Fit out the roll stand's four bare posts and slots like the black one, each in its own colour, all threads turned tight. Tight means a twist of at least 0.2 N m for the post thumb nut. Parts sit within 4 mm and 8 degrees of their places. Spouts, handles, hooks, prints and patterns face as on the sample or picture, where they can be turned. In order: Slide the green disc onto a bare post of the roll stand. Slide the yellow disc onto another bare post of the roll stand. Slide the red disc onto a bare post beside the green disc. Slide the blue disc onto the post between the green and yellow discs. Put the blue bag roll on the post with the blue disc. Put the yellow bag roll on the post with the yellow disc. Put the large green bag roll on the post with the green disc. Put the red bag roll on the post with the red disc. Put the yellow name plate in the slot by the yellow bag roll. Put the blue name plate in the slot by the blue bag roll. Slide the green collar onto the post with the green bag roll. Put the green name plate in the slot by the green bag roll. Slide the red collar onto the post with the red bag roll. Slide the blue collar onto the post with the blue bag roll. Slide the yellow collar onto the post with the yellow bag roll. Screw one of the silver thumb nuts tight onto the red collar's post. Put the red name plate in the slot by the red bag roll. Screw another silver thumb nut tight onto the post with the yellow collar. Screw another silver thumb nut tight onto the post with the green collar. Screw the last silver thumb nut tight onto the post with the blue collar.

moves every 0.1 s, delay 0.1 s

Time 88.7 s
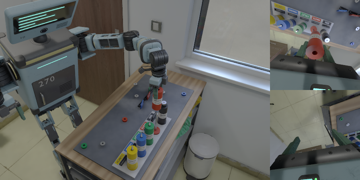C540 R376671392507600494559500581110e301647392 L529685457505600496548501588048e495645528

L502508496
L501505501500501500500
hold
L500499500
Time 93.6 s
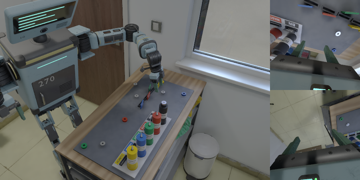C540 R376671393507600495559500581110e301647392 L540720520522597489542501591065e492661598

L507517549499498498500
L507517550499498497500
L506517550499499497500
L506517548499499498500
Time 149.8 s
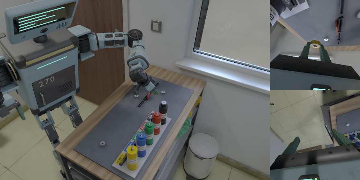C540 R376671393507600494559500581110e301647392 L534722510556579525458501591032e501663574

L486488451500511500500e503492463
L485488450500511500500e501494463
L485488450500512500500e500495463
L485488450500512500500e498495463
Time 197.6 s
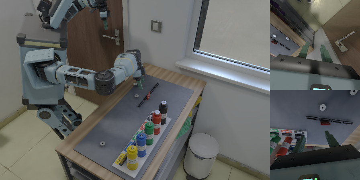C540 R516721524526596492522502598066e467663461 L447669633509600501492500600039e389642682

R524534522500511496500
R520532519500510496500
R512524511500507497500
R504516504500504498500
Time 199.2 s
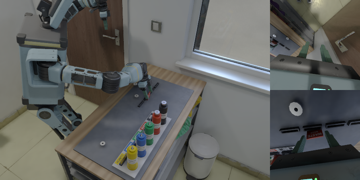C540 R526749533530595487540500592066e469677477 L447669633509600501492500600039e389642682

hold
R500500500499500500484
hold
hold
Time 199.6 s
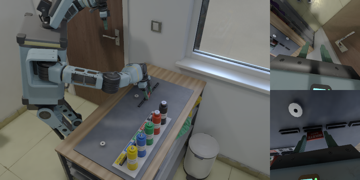C540 R526750533530594486540501592054e469677478 L447669633509600501492500600039e389642682

hold
R500499499
R500491499501500500496
R500482497
R499480483500501500500
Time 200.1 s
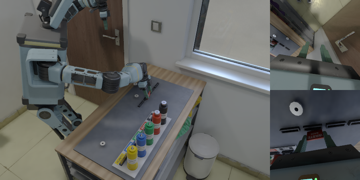C540 R526747533530595487540500592053e469677477 L447669633509600501493500600039e389643682

R497484466499502500500
R496489454500503500500
R496494448500503500500
R496495446500503500500
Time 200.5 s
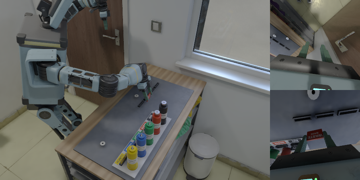C540 R525741514530594486543500590053e466672459 L447669632509600501493500600039e389642682

R496495446e484491458
R496495447500502500500
R496495447500503500500
R496495447500503501500
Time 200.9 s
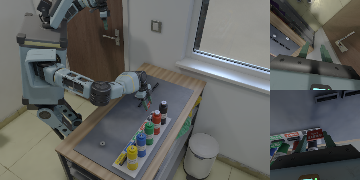C540 R523739490530594485547500588053e458669441 L447669633509600501493500600039e389643682

R496496447500503501500
R496498450500503500500
R496501455
R497507470499502500500
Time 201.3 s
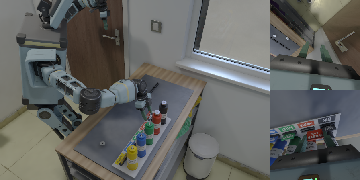C540 R521738468528595484550500587053e448667428 L447669632509600501493500600039e389642682

R499511486
R500508495
hold
R500500500
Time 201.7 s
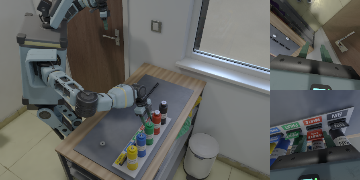C540 R521741464528594483551500586053e447668427 L447669633509600501492500600039e389643682

hold
hold
R501502501
R501505500
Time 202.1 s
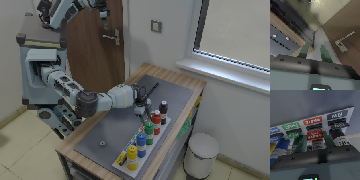C540 R521741464528594483551500586053e447668427 L447669633509600501493500600039e389642682

R500506500
R500505500
R500505500
R500506500
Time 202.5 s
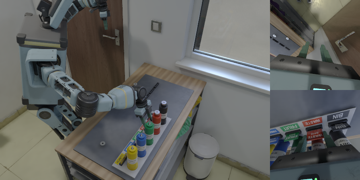C540 R521744464528594483551500586053e447669427 L447669633509600501493500600039e389642682

R500505500
R500505500
R500505500
R500505500
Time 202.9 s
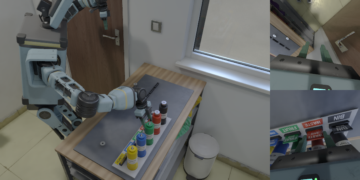C540 R521746464528594483551501586053e447670428 L447669633509600501493500600039e389642682

R500505500
R500505500
hold
hold
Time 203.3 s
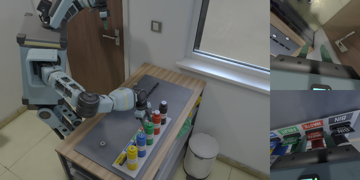C540 R521748464528594483551500586053e448671428 L447669633509600501493500600039e389642682

hold
R500500499500500500512
hold
R500500500
hold
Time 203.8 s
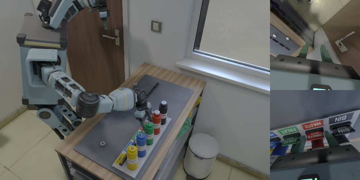C540 R521748464528594483551500586065e448671428 L447669633509600501493500600039e389642682

R500496500
R500487500
R499481502501502501500
R498480506502505501500e502490501
R496484518503508502476
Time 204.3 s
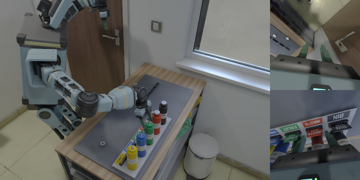C540 R521742464527595483553500585065e447668427 L447669632509600501492500600039e389642682

R492490535503511503500
R490496547504512503500
R490497550505513503500
R488499549505514504500
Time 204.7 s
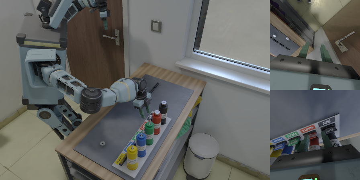C540 R518738481521597485566497575041e454668435 L447669633509600501492500600039e389642682

R488499549504514503500
R488499550505514503500
R489498550505514503500e517501530
R489499550505514504500
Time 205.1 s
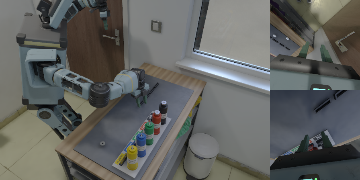C540 R512737503513598488581496558041e462670448 L447669633509600501492500600039e389642682

R489499550505513504500
R490500549505514503500
R490504548505515503500
R491512541505514503500
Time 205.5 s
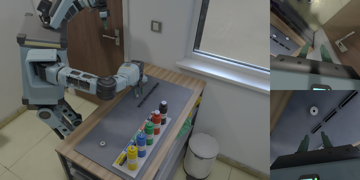C540 R508737522506600493591497542041e466671459 L447669633509600501492500600039e389643682

R493522528505513503500
R496526515504511503500
R499522506503507502500
R500514502
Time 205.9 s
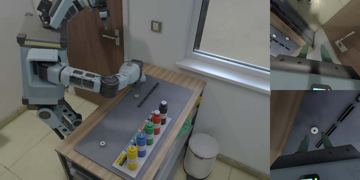C540 R504746536500600499598500522041e468679469 L447669633509600501493500600039e389643682

R500505500501501500500
hold
R500500499
hold
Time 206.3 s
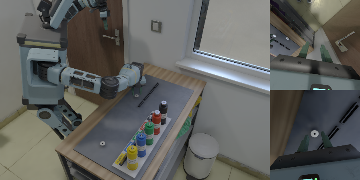C540 R504749536500600500598500520041e467679469 L447669633509600501493500600039e389643682

hold
R500506500
R499512500500499500500
R499513500
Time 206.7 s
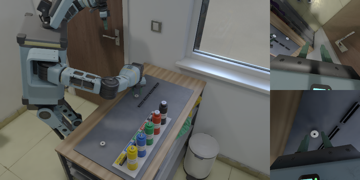C540 R504751536500600500598500520041e467681469 L447669633509600501492500600039e389643682

R500510500500499499500
R500507500
hold
R500501500
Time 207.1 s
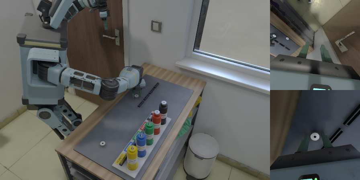C540 R504755536501600500598499521041e467682469 L447669633509600501492500600039e389643682

R500500500500500500481
hold
hold
hold
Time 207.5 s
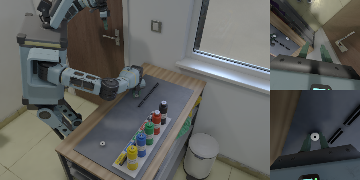C540 R504755536501600500598499521027e467682469 L447669633509600501493500600039e389643682

R500499500
R500491500500499500494
R500481498500498500500
R500471490500496500500
R499467480500493501500
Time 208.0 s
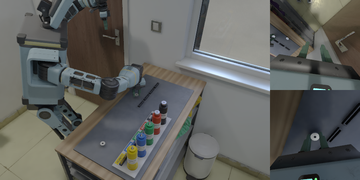C540 R504749535501600500597499524027e467678466 L447669633509600501493500600039e389643682

R498472467500491501500
R498480457500492500500
R498485452500492500500e486486460
R498486451500492500500
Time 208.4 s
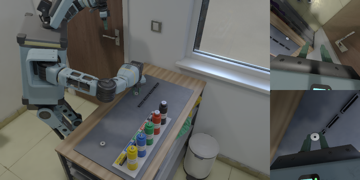C540 R504738519501600500594499535027e463672450 L447669633509600501493500600039e389643682

R497487452499492501500
R497488451499492501500
R498487452500492500500
R498486451500493500500
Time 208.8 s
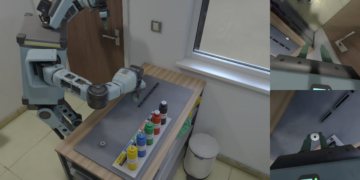C540 R503732497500600500588500547027e454668434 L447669633509600501492500600039e389642682

R498486451500493500500
R498487452500492500500
R498487452499492500500
R498487451499492500500
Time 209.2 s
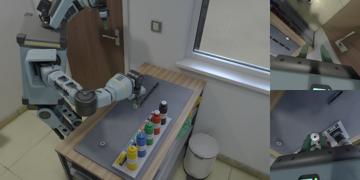C540 R502727478500600501583499556027e445666425 L447669632509600501493500600039e389642682

R498487451500492500500
R497488451500493500500
R497487452499493500500
R498487452499492500500
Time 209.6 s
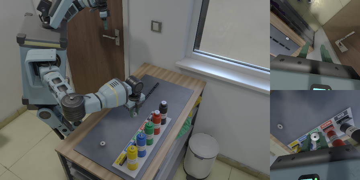C540 R501720454501600500575499566027e432663414 L447669632509600501493500600039e389642682

R498487451500492501500
R498487451500492500500
R498487451500492500500
R498487452499492500500
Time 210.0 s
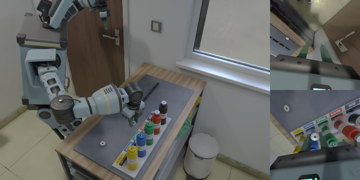C540 R500714432500600500566500575027e424662410 L447669633509600501493500600039e389642682

R499486452499492500500
R498487452499492500500
R498490454500493500500
R498495460500494500500
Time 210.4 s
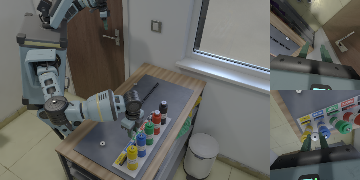C540 R499708411500600500557500582027e422661409 L447669633509600501493500600039e389642682

R499503474499495500500
R500509488499496500500
R500507496
hold
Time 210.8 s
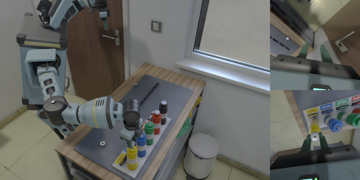C540 R499710401500600500551500586027e421661409 L447669633509600501492500600039e389642682

hold
hold
R501503501
R501506501
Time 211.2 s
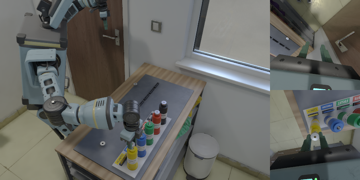C540 R499711401500600500551500586027e421661409 L447669633509600501493500600039e389642682

R501506500
R501505500
R500503500
hold
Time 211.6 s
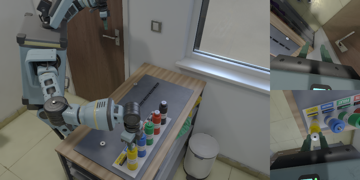C540 R499713401500600500551500586027e422662409 L447669633509600501493500600039e389642682

hold
R500502500500508500490
R500504500500515500500
R500505500500518500500
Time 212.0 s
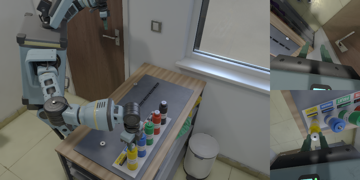C540 R499714401500600500561500579027e422662409 L447669633509600501493500600039e389642682

R500504500500521500500
R500502500500533500500
R500502500500545500500
R500503500500551500500
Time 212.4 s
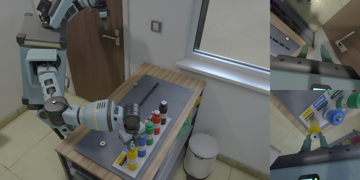C540 R499714401500600500587500550027e422662409 L447669633509600501493500600039e389642682

R500503500500552500500
R500503500500553500500
R500503500500553500500
R500503500500553500500
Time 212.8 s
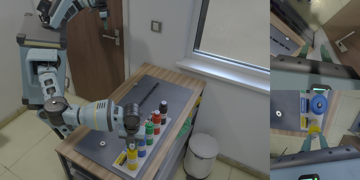C540 R499714401500600500593500464027e422662409 L447669633509600501493500600039e389642682

R501503500500553500500
R501503500500553500500
R501503500500553500500
R501503500500553500500
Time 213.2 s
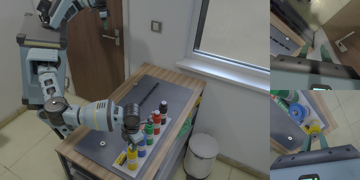C540 R499714401500600500538500408027e422663409 L447669633509600501493500600039e389642682

R501503500500553500500
R501503500500552500500
R501503500500552500500
R501503500500553500500
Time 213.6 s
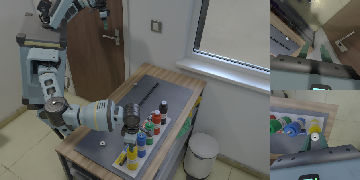C540 R499715401500600500461500408027e422663409 L447669633509600501493500600039e389642682

R501503500500553500500
R501503500500553500500e499496499
R501503500500553500500
R501503500500554500500
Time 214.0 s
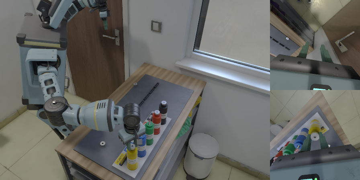C540 R499714401500600500407500464027e422662409 L447669633509600501492500600039e389643682

R501503500500553500500
R501503500500553500500
R500503500500553500500
R500503500500552500500
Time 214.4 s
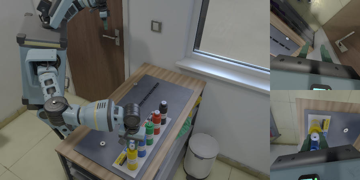C540 R499714401500600500409500542027e422662409 L447669633509600501492500600039e389643682

R500503500500553500500
R500503500500553500500
R500503500500545500510
R500503500500508500500
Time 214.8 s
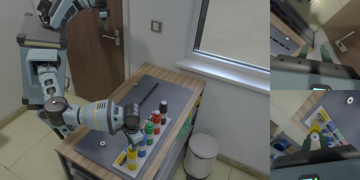C540 R499715401500600500463500593032e422662409 L447669633509600501492500600039e389643682

R501502500500468500500
R500499500500450500500
R500499500500446500500
R500500500500446500500
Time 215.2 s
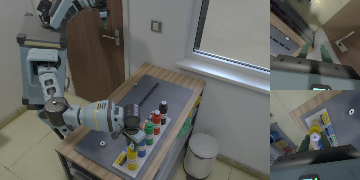C540 R499715401500600500416500554037e422663409 L447669633509600501493500600039e389642682

R500500500500446500500
R500500500500446500500
R500500500500447500500
R500500500500447500500
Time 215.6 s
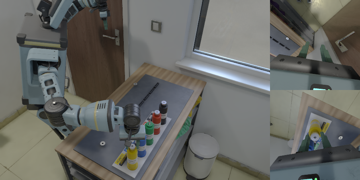C540 R499715401500600500403500475037e422663409 L447669633509600501493500600039e389642682

R500500500500446500500
R500500500500446500500
R500500500500446500500
R500500500500446500500e499495499
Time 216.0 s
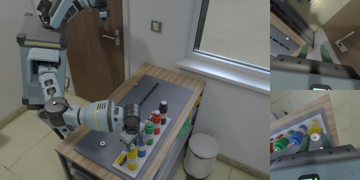C540 R499715401500600500452500412037e422663409 L447669633509600501493500600039e389642682

R500500500500446500500
R501499500500445499500
R500501500500446500500
R500500500500446500500
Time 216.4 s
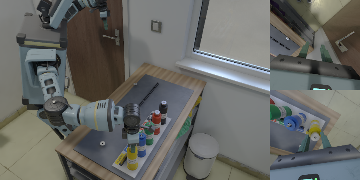C540 R499715401500600500531500405037e422662409 L447669633509600501493500600039e389642682

R500500500500446500500
R500499500500446500500
R499500500500447500500
R500500500500446500500
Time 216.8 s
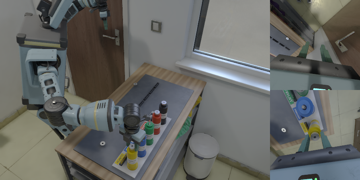C540 R499715401500600500591500458037e421662409 L447669633509600501493500600039e389642682

R500500500500446500500
R500500500500447500500
R500500500500446500500
R500500500500446500500
